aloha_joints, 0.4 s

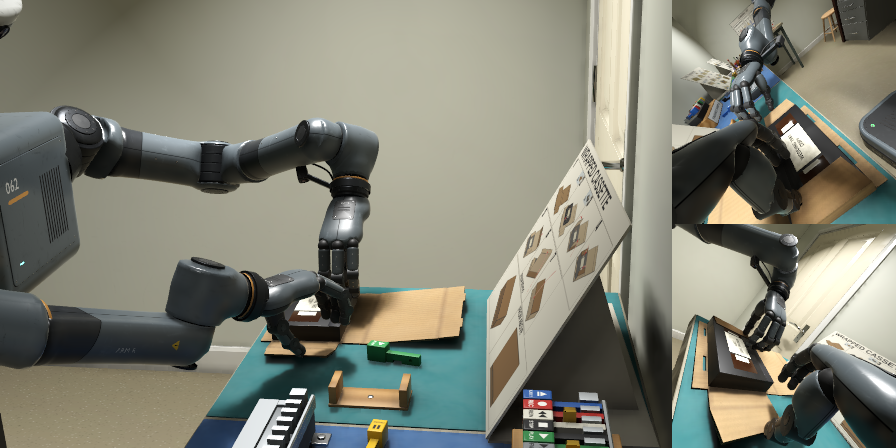R joints 56 77 -80 121 -10 -11 88, 539 -54 45, 33 36 -87, 58 65 49, 52, tips 16 9 124, 26 77 124, 6 78 124, -15 78 121. L joints 48 52 -35 102 96 -83 -44, 550 121 45, 2 4 -100, 7 100 5, 44, tips 17 -16 123, 26 -77 125, 6 -77 124, -15 -78 121. Torso joints 567. Camera 755 -1203 560, -15 94 -30, 99 14 -5
[0.840, 0.902, -0.605, 1.784, 1.671, -1.450, -0.772, 0.46, 0.017, -0.016, 0.123, 0.026, -0.077, 0.125, 0.006, -0.077, 0.124, -0.015, -0.078, 0.121, 0.974, 1.342, -1.403, 2.120, -0.174, -0.189, 1.535, 0.54, 0.016, 0.009, 0.124, 0.026, 0.077, 0.124, 0.006, 0.078, 0.124, -0.015, 0.078, 0.121, 0.567]

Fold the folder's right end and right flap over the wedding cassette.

[0.822, 0.892, -0.624, 1.762, 1.656, -1.435, -0.799, 0.31, 0.018, -0.024, 0.123, 0.026, -0.081, 0.126, 0.006, -0.077, 0.124, -0.016, -0.078, 0.121, 1.020, 1.320, -1.424, 2.124, -0.138, -0.213, 1.540, 0.37, 0.026, 0.033, 0.121, 0.026, 0.078, 0.124, 0.006, 0.077, 0.125, -0.016, 0.078, 0.121, 0.566]
